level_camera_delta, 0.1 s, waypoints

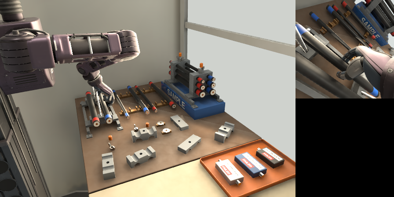R -241 475 930, -27 96 -8, 90 28 33, 37, tips 12 15 104, 20 64 106, 5 64 105, -8 34 54, -18 34 48. Base. Camera 529, -3 44 90, 100 7 0

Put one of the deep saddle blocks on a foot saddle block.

R505480498500500500502t500498500i500503500m500503500r500500502l501499501 B500500500
